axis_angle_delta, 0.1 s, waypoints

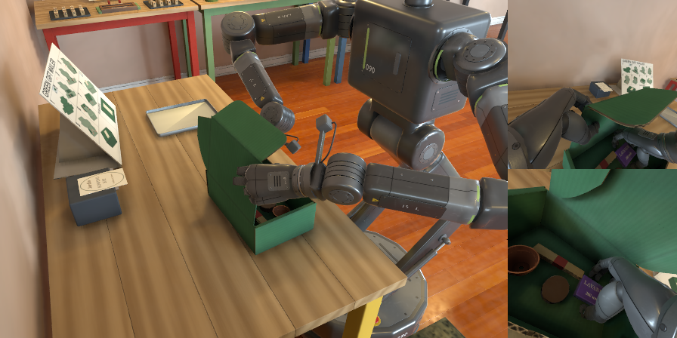R 458 -21 797, 1 0 -100, 100 9 1, 58, tips 15 11 124, 24 83 125, 6 84 125, -10 41 64, -22 39 59. L 507 122 968, -3 -80 -60, -97 17 -18, 5, tips 15 -38 122, 23 -59 124, 6 -56 122, -10 -41 59, -22 -41 53. Base. Camera 783 714 1463, -35 -73 -59, -90 43 -1

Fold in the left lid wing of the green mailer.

right position: -0.3 -0.1 -0.9; rotation: -0.17 0.63 -0.75 0.8; gripper: 6.1; thumb: 0.1 -0.2 0.0; index: 0.0 0.0 0.0; middle: 0.0 0.0 0.0; ring: 0.0 0.0 0.0; little: 0.0 0.0 -0.1
left position: 0.0 0.1 0.0; rotation: 0.51 0.15 -0.85 0.1; gripper: 0.0; thumb: 0.0 -0.5 -0.2; index: -0.1 0.3 -0.1; middle: 0.0 0.2 -0.1; ring: 0.0 0.0 0.0; little: 0.0 0.0 0.0
base: 0.0 0.0 0.0
